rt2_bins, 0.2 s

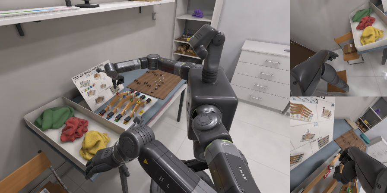R 588 -345 170, 1 0 -100, -8 -100 0, 9, tips 18 30 106, 18 64 108, 6 44 74, -10 40 66, -22 39 60. L 356 382 294, 0 0 -100, -100 0 0, 96, tips 15 12 123, 21 -106 124, 4 -106 125, -13 -107 122, -28 -104 102. Base. Camera 186 653 806, 15 -81 -57, -98 -18 0

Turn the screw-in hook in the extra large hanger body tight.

0 128 129 128 128 128 59 231 128 128 128 128 128 128 128 128 128 128 128 128 128 128 128 128 128 128 128 128 128 0 128 128 128 128 128 128 128 128 128 128 128 128 128 128 128 128 128 128
